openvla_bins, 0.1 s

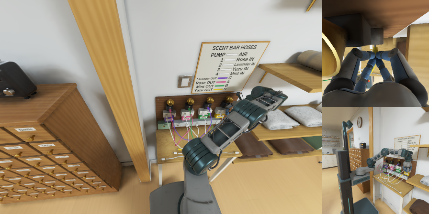R 513 59 817, -15 52 84, 70 65 -28, 6, tips 0 -14 156, 15 0 157, 0 11 158, -8 0 157. Base. Camera 810, 0 -75 -66

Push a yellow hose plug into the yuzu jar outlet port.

127 127 128 128 128 128 0 128 128 128 128 128 128 128 128 128 128 128 128 128 128 128
